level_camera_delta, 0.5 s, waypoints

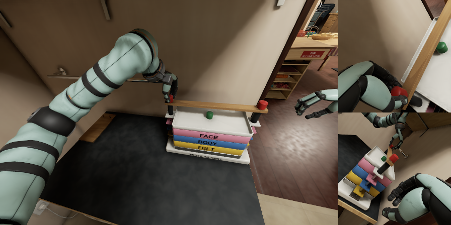R 418 289 302, -32 94 13, -84 -35 42, 14, tips 13 26 105, 18 53 105, 3 53 105. L -12 243 374, 0 100 1, -55 1 -84, 15, tips 14 -25 104, 17 -52 105, 3 -52 105. Base. Head 14 24. Camera 485, -4 64 77, 100 7 0

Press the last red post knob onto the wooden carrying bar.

R500500500500500500501t500500500i500500500m500501499 L500499500500500500485t502474490i500517493m501508497 B500500500 E499501
